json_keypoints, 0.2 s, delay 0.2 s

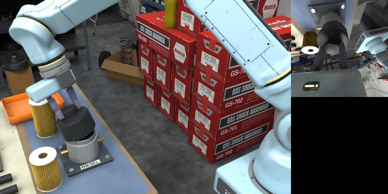R 460 -324 144, -25 24 -94, -96 -19 20, 35. Base. Camera 602 270 524, -42 -74 -52, -87 50 0
{"arm": {"points": [489.6, -353.8, 257.0, 486.5, -319.1, 138.9, 434.0, -329.7, 149.9]}, "base": [0.0, 0.0, 0.000]}

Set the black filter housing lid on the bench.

{"arm": {"points": [463.6, -328.0, 287.7, 460.2, -313.5, 168.2, 440.1, -317.0, 170.1]}, "base": [0.0, 0.1, 0.000]}
